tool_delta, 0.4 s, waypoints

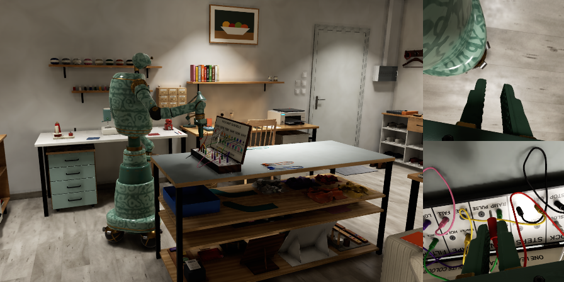R -68 422 2248, 6 100 2, -44 1 90, 11. L -594 850 2930, -18 98 -5, -28 0 96, 20. Base. Camera 1404, 0 20 98, 100 -1 0

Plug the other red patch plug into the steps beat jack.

R438561526507451526490 L500500500
